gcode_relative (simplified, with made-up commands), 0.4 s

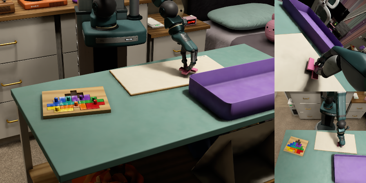R 577 269 48, 0 0 -100, 90 44 0, 4, tips 15 36 124, 24 55 125, 6 55 125. Camera 2045 -248 712, -87 18 -45, 20 98 1

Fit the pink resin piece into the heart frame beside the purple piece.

G91 G1 X12.1 Y-57.3 Z22.1 A0.1 B0.0 C-6.0 S0.0
